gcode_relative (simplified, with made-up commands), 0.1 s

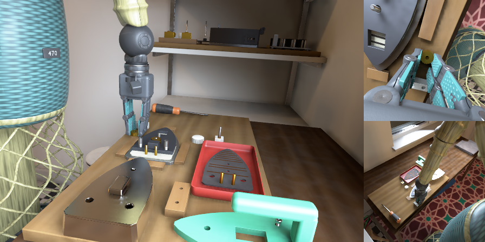R 474 2 39, 0 0 -100, -98 -17 0, 21. Camera 798 -593 280, -29 90 -31, 94 32 5

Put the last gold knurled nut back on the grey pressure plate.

G91 G1 X0.0 Y0.0 Z5.0 A0.0 B0.0 C0.0 S0.5
